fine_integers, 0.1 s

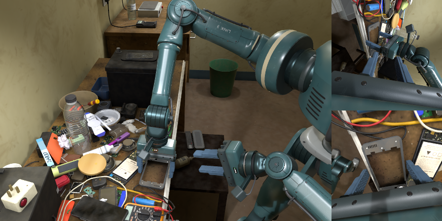R 413 -359 18, 6 -2 -100, 66 -75 6, 89. L 364 -212 138, 32 -87 -38, 13 -35 93, 40. Camera 792 183 704, -51 -65 -57, -78 63 -2
41347,-35860,1819,29023,10924,826,8870,36417,-21173,13807,19323,3460,2336,4030

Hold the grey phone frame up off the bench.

41345,-35858,1803,29026,10916,829,6600,36422,-21165,13804,19324,3463,2338,4030
